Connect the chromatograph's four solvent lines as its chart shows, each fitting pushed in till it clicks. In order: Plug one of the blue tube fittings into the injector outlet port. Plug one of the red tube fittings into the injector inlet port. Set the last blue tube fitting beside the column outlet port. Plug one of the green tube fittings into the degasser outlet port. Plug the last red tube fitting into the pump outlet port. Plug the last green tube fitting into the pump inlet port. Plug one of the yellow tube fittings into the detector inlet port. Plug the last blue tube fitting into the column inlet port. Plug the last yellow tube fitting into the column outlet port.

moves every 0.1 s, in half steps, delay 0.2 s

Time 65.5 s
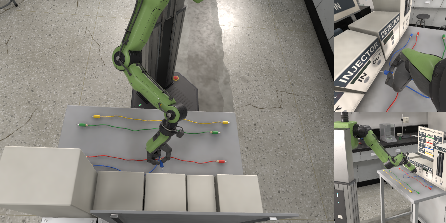C562 R516739321530580448405523481000t518537605i518558613m507545562r490543556e480690408

R489506497t501497513i501495497m500500502r500499501
R496502499500502500500t501496512i501496497m500500503r500499502
Rt500493512i501497497m500499503r500499503
Rt499494510i501495495m500499503
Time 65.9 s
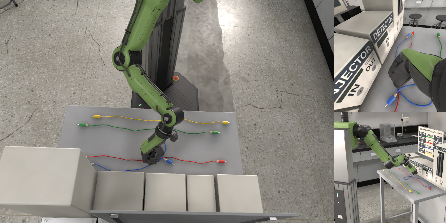C562 R511742320525580446403523488000t519555591i520545605m507545563r490543556e480689407

R500500500t500496509i502492493
Ri502493493m500501498r500501498
Rt500493510i501495495m500500497
Rt499491511i500498497m500500497
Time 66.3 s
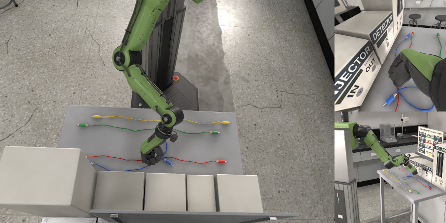C562 R511742320525580446403523489000t519555593i520547607m507544566r490542559e480689407

Rt499489512i500500498m500500497r500501498
Rt499488512i500501499r500501498
Rt499487513i500502500m500501501r500499500
Rm499500505r500498504
